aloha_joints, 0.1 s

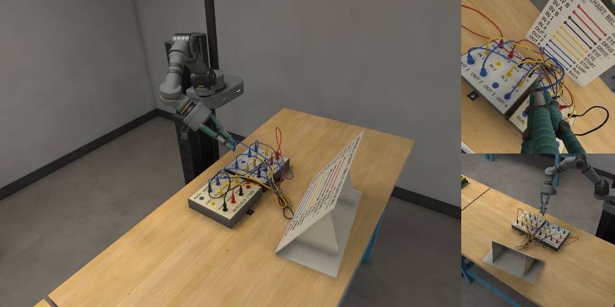R joints 61 3 35 93 -102 -74 7, 515 -418 182, 70 27 -66, 69 -2 72, 14. Torso joints 763. Base. Camera 1163 -1201 832, -53 64 -56, 79 61 -5
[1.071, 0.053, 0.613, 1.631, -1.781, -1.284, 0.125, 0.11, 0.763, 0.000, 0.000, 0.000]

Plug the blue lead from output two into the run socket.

[1.147, 0.078, 0.754, 1.568, -1.693, -1.381, -0.115, 0.00, 0.763, 0.000, 0.000, 0.000]
